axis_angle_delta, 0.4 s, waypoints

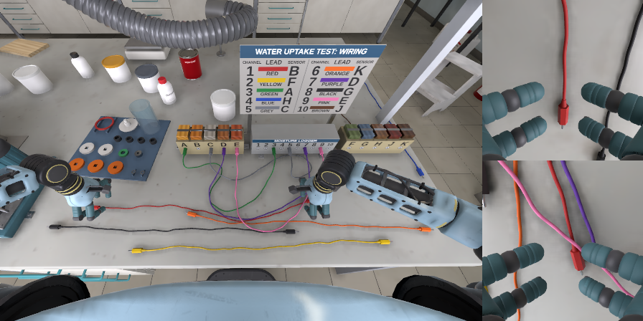R 360 -225 38, 0 0 -100, 100 9 0, 29, tips 19 -22 109, 19 23 109, -19 23 109, -19 -23 109. L 355 459 37, 0 0 -100, -100 0 0, 29, tips 19 22 109, 19 -23 109, -19 -22 109, -19 22 109. Base. Head 0 56. Camera 123 1 644, 56 0 -83, 0 -100 0

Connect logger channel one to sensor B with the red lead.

right position: 0.9 1.7 -0.1; rotation: -0.01 0.01 1.00 15.2; gripper: 3.0; thumb: 0.0 0.0 0.0; index: 0.0 0.0 0.0; middle: 0.0 0.1 0.0; ring: 0.0 0.0 0.0
left position: -0.1 0.8 0.0; rotation: 0.25 -0.27 -0.93 1.5; gripper: 2.9; thumb: 0.0 0.0 0.0; index: 0.0 0.0 0.0; middle: 0.0 0.0 0.0; ring: 0.0 0.0 0.0
head: 0.1 -0.1
